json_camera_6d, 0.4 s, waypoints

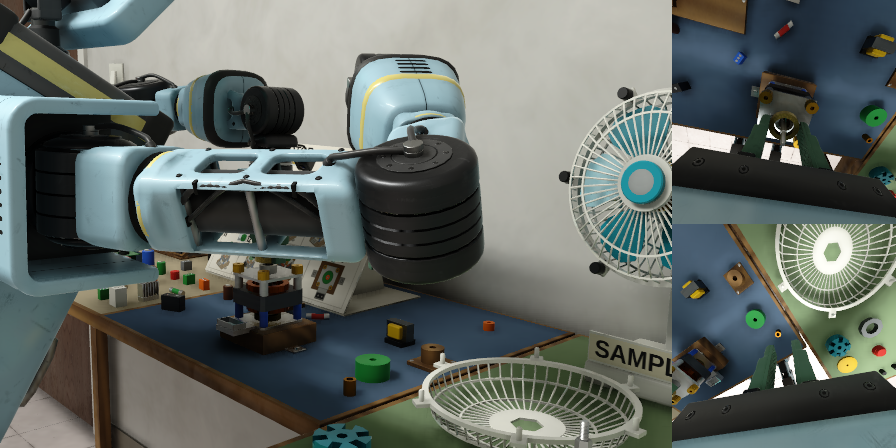R 56 45 929, -1 99 17, 37 16 -91, 22. L -100 42 1156, -4 99 14, 67 13 -73, 38. Base. Camera 371, 1 -99 -17
{"right": {"position": [0.056, 0.045, 0.929], "rotation": [0.927, -0.053, 0.371, 0.375, 0.164, -0.913], "gripper": 0.022}, "left": {"position": [-0.100, 0.042, 1.156], "rotation": [0.740, -0.070, 0.669, 0.672, 0.133, -0.729], "gripper": 0.038}, "base": [0.000, 0.000, 0.000]}

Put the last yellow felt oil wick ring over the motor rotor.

{"right": {"position": [0.056, 0.045, 0.929], "rotation": [0.927, -0.053, 0.371, 0.375, 0.164, -0.913], "gripper": 0.022}, "left": {"position": [-0.098, 0.047, 1.159], "rotation": [0.732, 0.032, 0.681, 0.671, 0.136, -0.729], "gripper": 0.038}, "base": [0.000, 0.000, 0.000]}
